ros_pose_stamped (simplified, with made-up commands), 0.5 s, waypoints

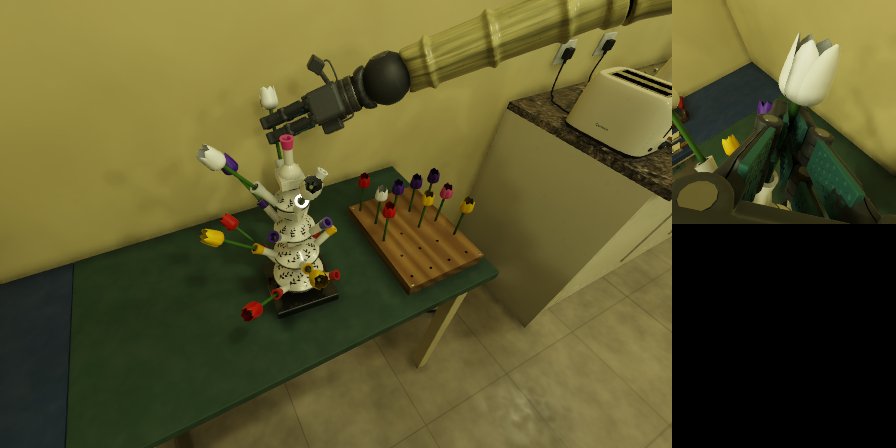R 973 34 368, 49 76 -43, 58 -65 -49, 5. Base. Camera 438 276 706, 55 -41 -72, -58 -82 3
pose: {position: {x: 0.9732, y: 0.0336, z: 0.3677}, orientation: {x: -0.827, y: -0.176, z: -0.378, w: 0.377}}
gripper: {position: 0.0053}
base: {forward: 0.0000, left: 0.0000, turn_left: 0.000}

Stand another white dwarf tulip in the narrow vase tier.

pose: {position: {x: 0.9628, y: 0.0362, z: 0.3517}, orientation: {x: -0.827, y: -0.176, z: -0.377, w: 0.378}}
gripper: {position: 0.0000}
